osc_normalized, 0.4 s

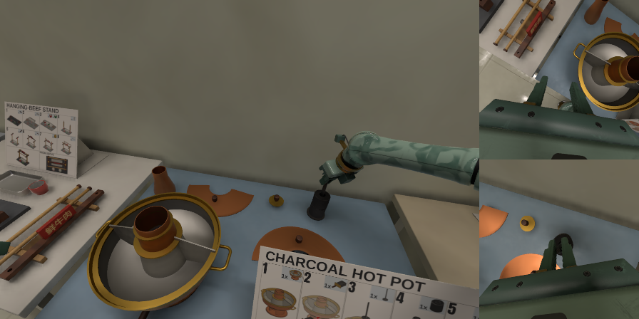R 571 -454 172, 42 0 -91, 1 -100 0, 12. L 447 338 323, 46 -9 -88, -18 -98 0, 44. Base. Head -16 36. Camera 153 -24 642, 78 -22 -59, -28 -96 0

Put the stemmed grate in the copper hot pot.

[-0.008, 0.088, 0.144, 0.000, 0.000, 0.081, 1.00, 0.000, 0.000, 0.000, 0.000, 0.000, 0.000, 0.20, 0.000, 0.000, 0.000, 0.000, 0.000]
